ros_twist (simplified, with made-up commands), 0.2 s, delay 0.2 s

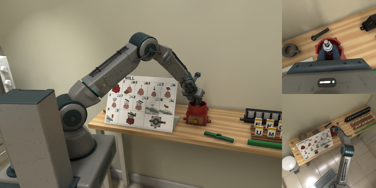R 615 -489 129, 56 -30 -77, -47 -88 0, 20. Base. Camera -671 -427 727, 90 19 -39, 17 -98 -6

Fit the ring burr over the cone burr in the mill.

twist: {linear: {x: -0.004, y: 0.003, z: 0.009}, angular: {x: 0.00, y: 0.00, z: 0.00}}
gripper: {position: 0.034}
cmd_vel: {linear: {x: 0.000, y: 0.000}, angular: {z: 0.00}}
